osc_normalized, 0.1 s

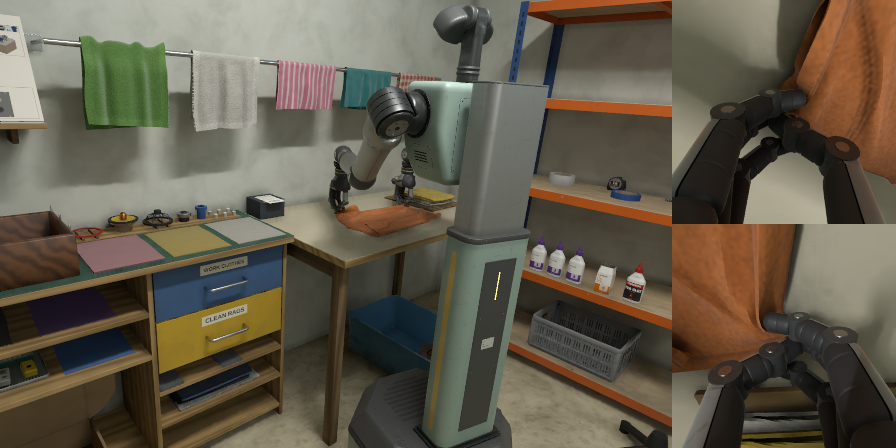R 702 -298 783, 2 1 -100, 95 30 2, 0, tips 0 6 137, 23 -7 141, 0 15 148, -23 -9 139. L 679 56 790, 2 1 -100, -95 -31 -2, 0, tips 0 -4 139, 23 8 140, 0 -13 148, -23 9 139. Base. Camera -973 927 1286, 85 -44 -29, -45 -89 6

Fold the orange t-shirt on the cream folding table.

[-0.005, -0.002, 0.025, 0.016, -0.011, -0.001, 1.00, 0.000, 0.000, 0.000, 0.000, 0.000, 0.000, 0.000, 0.000, 0.000, 0.000, -0.011, 0.000, -0.014, -0.004, 0.027, -0.009, -0.009, 0.000, 1.00, 0.000, 0.000, 0.000, 0.000, 0.000, 0.000, 0.000, 0.000, 0.000, 0.000, 0.000, 0.000, 0.000, 0.000, 0.000]
